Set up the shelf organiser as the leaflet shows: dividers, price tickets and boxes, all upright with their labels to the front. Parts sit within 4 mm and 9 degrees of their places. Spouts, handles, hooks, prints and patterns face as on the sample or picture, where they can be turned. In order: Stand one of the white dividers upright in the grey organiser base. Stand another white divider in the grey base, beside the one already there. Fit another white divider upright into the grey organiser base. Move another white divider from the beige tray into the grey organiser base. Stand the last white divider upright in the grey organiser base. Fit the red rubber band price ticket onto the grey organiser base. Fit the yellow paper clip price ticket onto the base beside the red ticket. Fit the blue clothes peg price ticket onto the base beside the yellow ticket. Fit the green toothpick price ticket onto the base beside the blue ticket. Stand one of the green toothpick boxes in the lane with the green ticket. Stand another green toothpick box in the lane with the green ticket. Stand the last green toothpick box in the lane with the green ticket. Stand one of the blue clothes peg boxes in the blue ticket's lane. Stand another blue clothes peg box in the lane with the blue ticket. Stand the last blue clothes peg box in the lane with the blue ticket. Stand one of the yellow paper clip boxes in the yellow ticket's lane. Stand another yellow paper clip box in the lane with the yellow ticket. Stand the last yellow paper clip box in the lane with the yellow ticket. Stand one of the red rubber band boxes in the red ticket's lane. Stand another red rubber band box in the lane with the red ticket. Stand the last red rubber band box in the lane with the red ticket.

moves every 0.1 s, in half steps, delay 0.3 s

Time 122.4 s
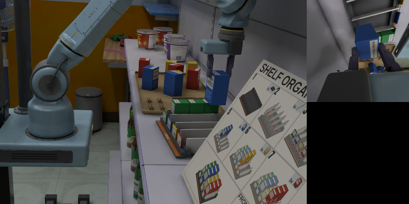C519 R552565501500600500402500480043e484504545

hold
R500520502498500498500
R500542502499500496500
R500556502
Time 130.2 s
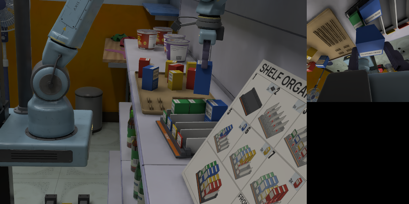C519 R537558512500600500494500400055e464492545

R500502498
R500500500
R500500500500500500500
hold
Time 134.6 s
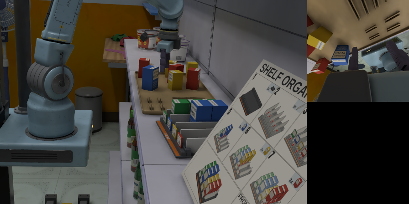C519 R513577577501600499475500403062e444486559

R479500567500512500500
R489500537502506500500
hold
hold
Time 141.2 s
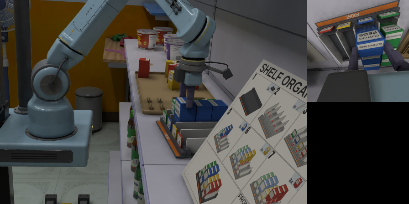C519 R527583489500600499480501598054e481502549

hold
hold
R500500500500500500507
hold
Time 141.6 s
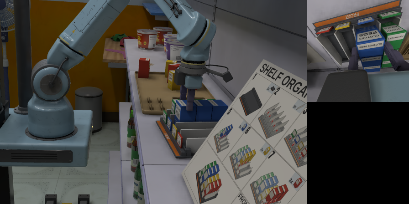C519 R527584489500600499479501598054e482502549

hold
hold
hold
R500494498
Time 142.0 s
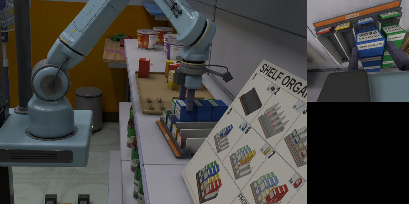C519 R527584489500600499479501598061e482502549

R501484496
R500466498
R502446502500498500500
R501444525500488500500
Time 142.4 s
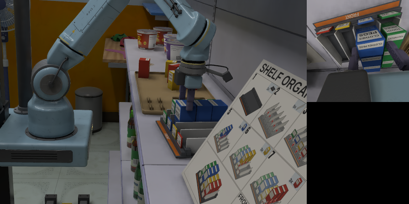C519 R527584489500600499479501598061e481502549

R500462553500478500489
R503482584500466500500
R504494609500454500500
R504500621500450500500
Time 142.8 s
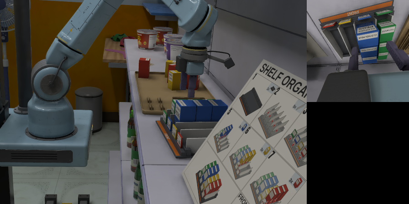C519 R527574491500600500476501597061e476499550

R503500625500448502500
R503500625500448502500
R503500625502450500500
R501500624502448500500
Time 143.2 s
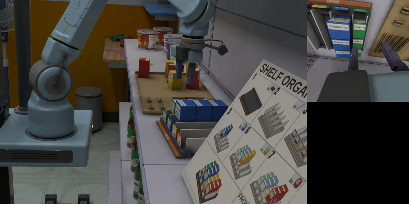C519 R528572512501600499447501585050e465493556

R503500623500448500500
R503500623500448500500
R503500623500450500500
R503506625500448500500
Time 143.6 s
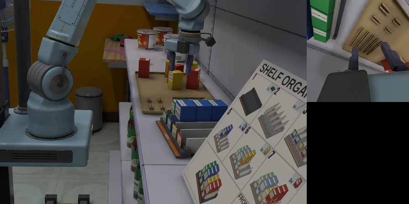C519 R529572540500600500419500558050e456490561

R503514625502448500500
R503530623502448500500
R503546623500448500500
R503542623500450500500e519530561
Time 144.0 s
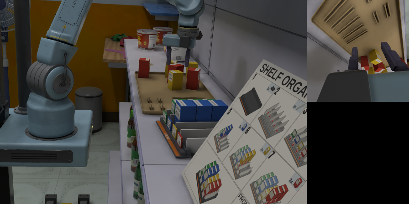C519 R529572567501600499403501523050e453491567

R503522616502454500500
R501506590502462500500
R503502560500474500500
R502500531500486500500
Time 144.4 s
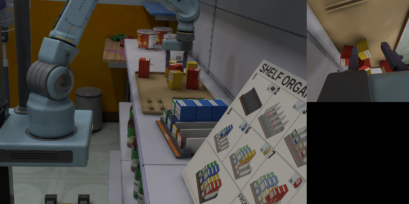C519 R530580593500600499401500484050e457496578

R500500512
hold
hold
R500502498
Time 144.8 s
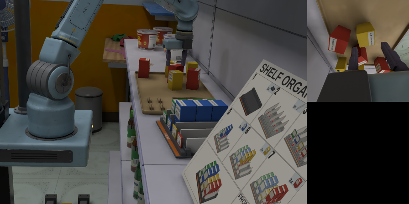C519 R530581608500600500407500464050e459499584

R500516498
R500532498
R500538498
R498536498
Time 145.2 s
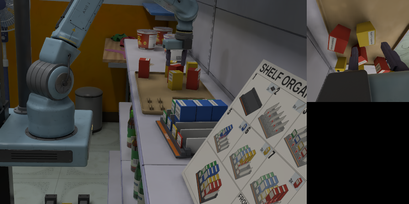C519 R530582608500600500407500464050e459499584

R498522498500500498500
R498508500
hold
R500500500500500500492
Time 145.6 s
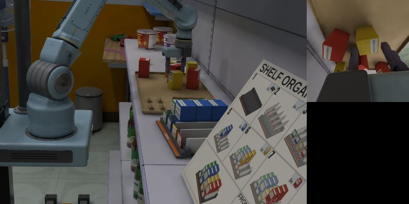C519 R530589608500600500407500464050e461501586

hold
hold
hold
hold
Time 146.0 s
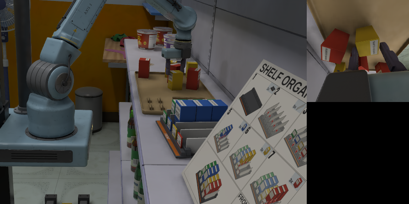C519 R530590608501600500407501464044e460501586

hold
R500484500
R500464498
R503438482
R509418461500502500500
R515408430500504500500
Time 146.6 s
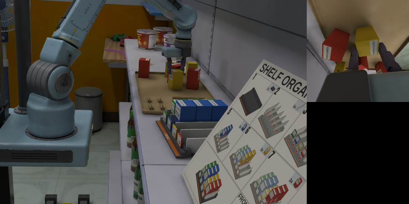C519 R530587608501600500407501464043e460501585

R520410404500504500500
R525422387500504502500
R526440383500506502500
R524470384500506500500
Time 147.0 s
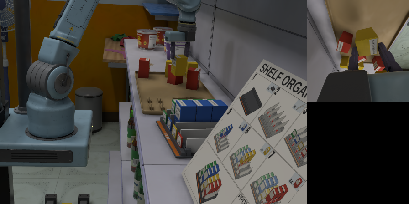C519 R532570597501600500406501465043e457496578

R524488380
R525498380500504500500
R526500383500506500500
R524500382498506500500
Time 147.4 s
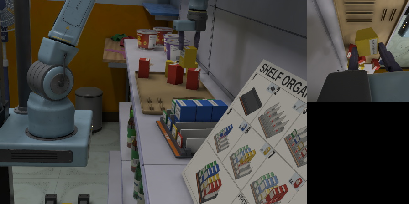C519 R537559571501600500405501469043e457492566

R524500382498504500500
R524500382500504500500
R525500380500506500500
R525500380500506500500e551522469
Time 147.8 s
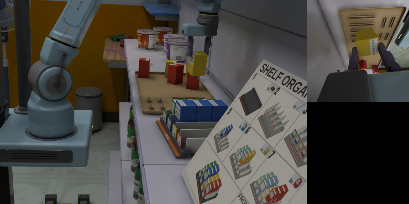C519 R543559545501600500404501472043e463493559

R525500380500506500500e554526463
R526500381
R524502382500504500500
R522512394498506500500
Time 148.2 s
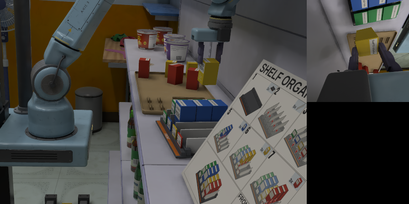C519 R548559520501600500403501476043e472496552

R519524412
R513532439500502500500
R506532467500502500500
R502520490
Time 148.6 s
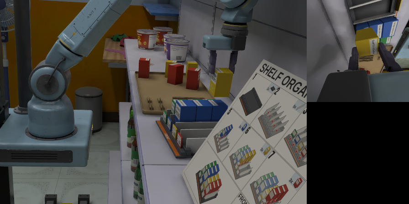C519 R553561496500600499402500479043e483503541

R500506498
hold
hold
hold
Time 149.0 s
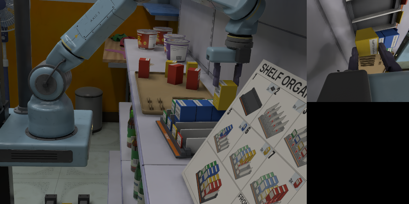C519 R555566489500600499402500480043e488507536

R500498500494500499500
R500498500490500498500
R500498500488500498500
R500498498486500497500
hold
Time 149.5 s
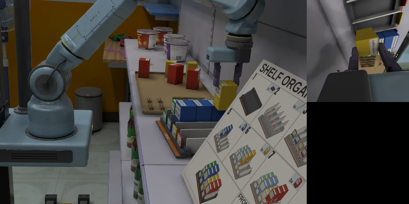C519 R555566489501600497402500480043e488507536

hold
hold
hold
R500518500
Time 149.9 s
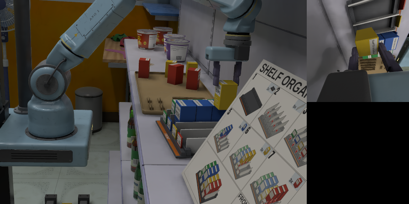C519 R555566489502599490402500480043e487506540

R500536500
R500550500
R500554502
R500556502
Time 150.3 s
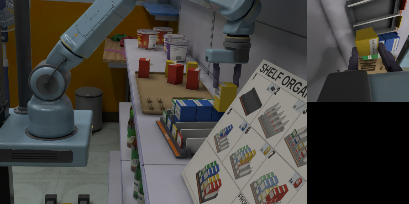C519 R555569489502599490402500480043e487506540

R500554500
R502546500
R502534500
R502524500
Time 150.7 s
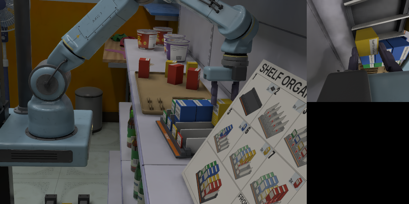C519 R555580489502599490402500480043e490508540

R502518500
R502510500
R500502500
hold
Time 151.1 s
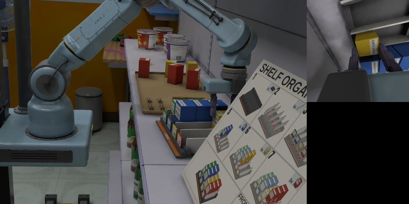C519 R555588489502599490402500480043e492510540

hold
R500500500500498498507
hold
R500500500500500500500
R500500500
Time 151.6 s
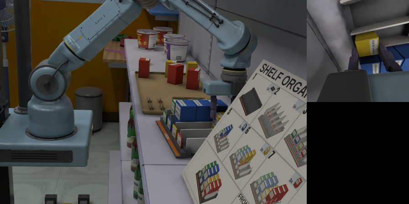C519 R555589489502599490402500480043e493511540

R502494500
R504484501
R504466503
R501442504500498500500
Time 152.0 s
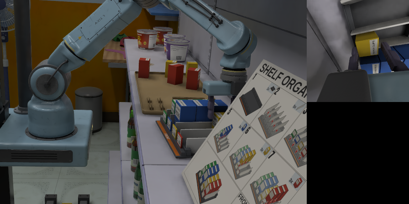C519 R556589489503599490402501480050e492511540

R496436522500490502500
R488450551500476502500
R480472584501460504500
R474490607501448506500
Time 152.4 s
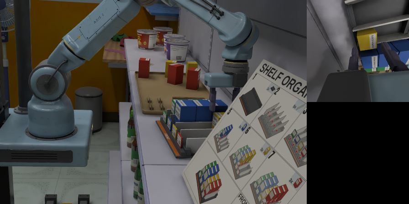C519 R556581489503599490402501479050e490509540

R472498619501442506500
R470500625501440506500
R468500628501438506500
R468500626501438506500
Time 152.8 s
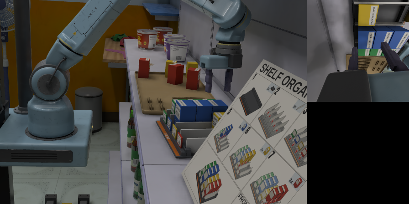C519 R552574506503600491412498453050e481501546

R470500625501438504500e458482531
R470500625501438504500
R470500629501438504500
R468500624503440505500
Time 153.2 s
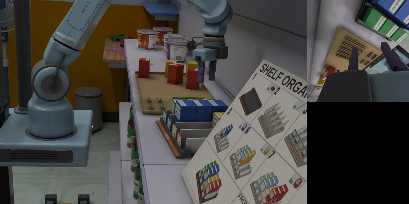C519 R545574533502600492442495419050e470495553

R469500622503440505500
R470500625501440504500
R470500627501440504500
R470500625501440504500
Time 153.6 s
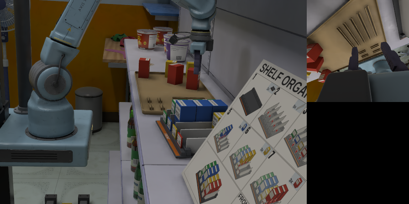C519 R539574560502600494484495401050e462492559

R470500627502438502500
R470502625504438503500
R468500624504440503500
R470500625502440502500
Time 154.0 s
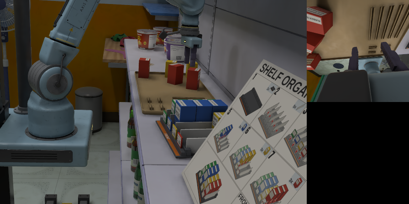C519 R532574587501600496530495405050e460493564

R470506627502438502500
R470514625504440503500e514528556
R469524622504442503500
R470534616502444500500
